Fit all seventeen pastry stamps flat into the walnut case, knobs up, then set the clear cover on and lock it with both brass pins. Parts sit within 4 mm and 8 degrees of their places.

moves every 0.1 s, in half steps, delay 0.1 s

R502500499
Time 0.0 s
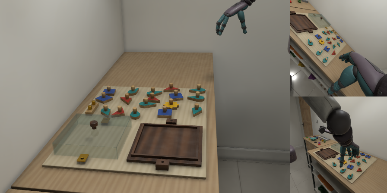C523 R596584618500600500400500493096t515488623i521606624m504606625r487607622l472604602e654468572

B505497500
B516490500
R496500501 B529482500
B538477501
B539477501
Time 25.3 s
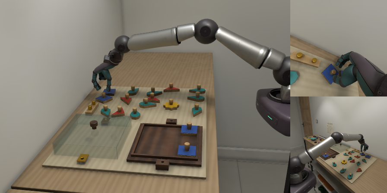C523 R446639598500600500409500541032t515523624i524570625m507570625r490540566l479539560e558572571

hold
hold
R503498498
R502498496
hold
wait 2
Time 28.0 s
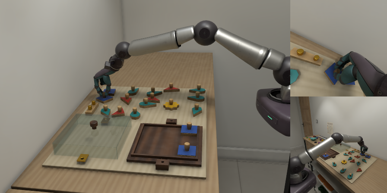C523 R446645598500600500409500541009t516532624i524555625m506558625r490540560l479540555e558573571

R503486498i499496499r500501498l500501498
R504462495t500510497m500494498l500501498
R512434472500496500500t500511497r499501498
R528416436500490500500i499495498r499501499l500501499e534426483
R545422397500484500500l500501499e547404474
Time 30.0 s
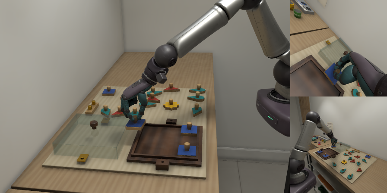C523 R486629499499600501400500490009t515532624i524555625m506558626r490543556l478542551e585535537

R543538405499486498500
R527546441500490500500
R515540472
hold
hold
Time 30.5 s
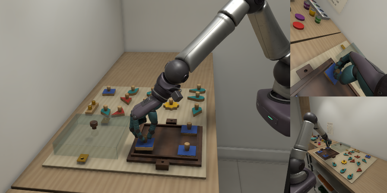C523 R493638482500600500402500482009t515532624i524555625m506558626r490543556l478542551e584536528

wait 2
R501498502
hold
R503500500502502506500
R504500502504502509500
hold
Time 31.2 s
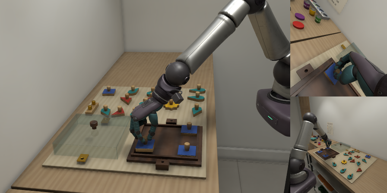C523 R493638482498600501402498482009t515532624i524555625m506558626r490543556l478542551e584536526

R503500500501500504500
R501508502
R501516502
R497518500
R495516496
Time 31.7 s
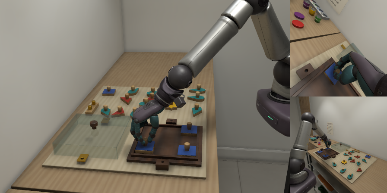C523 R493640482495600502402496482009t515532624i524555625m506558626r490543556l478542551e586536523

R493510497
R497506500
hold
Rt500512497m500494497
Rt500513497i499497499
Rt500512497
hold
Rt500509498m500495498
Rt500503499i500499499m500498499
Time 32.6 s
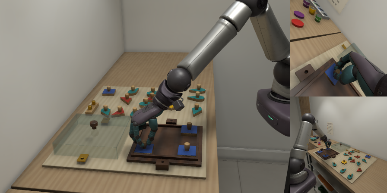C523 R492642481495600502402496482009t515531625i523554625m506557625r490543556l478542551e584538521

R501500502t500499500i500501500m500501500
Rt500497500i500504500m500504500
R502494503t500496500i500506500m500505500
R500472507t500490500i500515501m500513500r500498503l501498502
R497450520500502500500t500493500m500510500r500498506l500499503
R483442559500508500500t500498500r500500505l501498506
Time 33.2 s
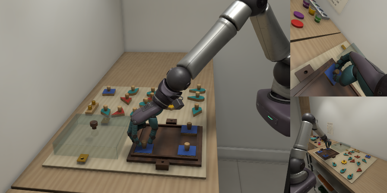C523 R492640482495600502402496482028t515523625i523565625m506567625r490542558l479541552e584538522

R470450602500514500500r500500503l500499505
R459466635499520498500r500500502l500500502
R454478649499522498500r500500502l500500502
R453490651499522498500r500500502
R454496653499522498500r500500502
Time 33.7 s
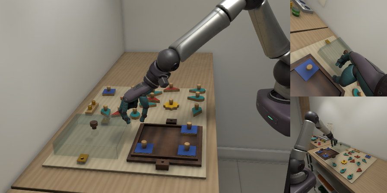C523 R484631507496600502400496495032t515523625i523570626m506571625r490541563l478540558e586534534

R456498652499520498500l500500501e478514565
R454496653500520500500r500499501e476518566
R454498653500522500500r500499501e475522565
R453498651500522500500r500499501
R455498650499522498500
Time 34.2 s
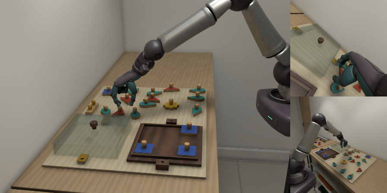C523 R474631541498600502401497512032t515523625i523570626m506571625r490540565l478539559e581537548

R455498650499522498500
R454500653499522498500
R453498651500522500500
R455498650500520500500
R455498650500520500500
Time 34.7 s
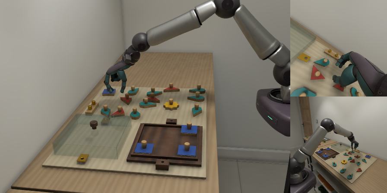C523 R463631575499600501404499528032t515523625i523570626m506571625r490540566l478540559e574546562

R455502650498522501500
R454506649498522501500
R458514638500520500500
R464524622500518500500
R475534586500512500500
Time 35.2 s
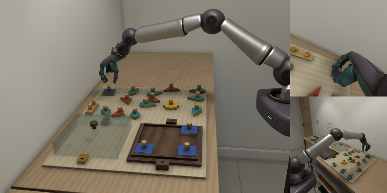C523 R453633608500600500410500543032t515523625i523570626m506571625r490540566l478540559e565563575

R486538552501508502500
R495526523
hold
hold
hold
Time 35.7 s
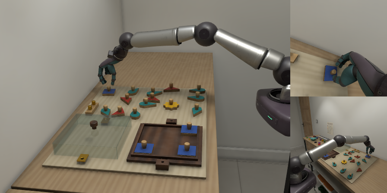C523 R450639618500600500412500548032t515523625i523570626m506571625r490540566l478540559e560576579

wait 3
R503496498
hold
hold
R502498499
hold
hold
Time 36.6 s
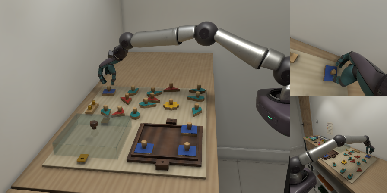C523 R450639618500600500412500548032t515523625i523570626m506571625r490540566l478540559e560576578

R503514498t500506500i500493500m500495500
R503528498
R504534499t500506500i500493500m500495500
R503528500t500505500i500493500m500495500
Rt500505500i500493500m500495500
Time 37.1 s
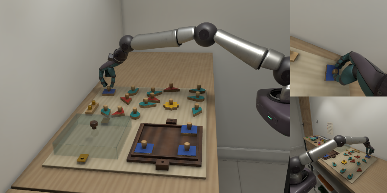C523 R450643617500600500412500548021t515529625i523564626m506566625r490540566l478540559e560577579

R502504499t500505500i500493499m500495500
Rt500501500i500497499m500495500
Rm500495500
hold
Rt501508498i500496499m500499499
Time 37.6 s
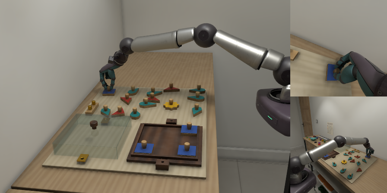C523 R450645618500600500412500548012t515531625i524558626m507559626r490540566l478540559e559578579

Rt501513497i499494499m500498498r500500497l501500498
R503494498
R504472495t501510497i499494498m499496498r500500497l501500497
R508446487r500500497
R524422454500502500500r500500497l500500498e527426483
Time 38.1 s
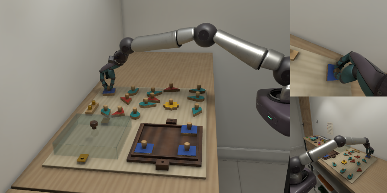C523 R451644617500600500412500548010t515534625i524557626m506559626r490540563l479540557e560577579

R544418417t502510497m500495498r500500497l500500498
R561432383500504500500i498494498r500500497l500501498
R571456366t502511497l500501498
R573478357500504500500t502512497m500494498r500501498l500501498
R574492356500504500500t502513496i498493497m500494497l500501498
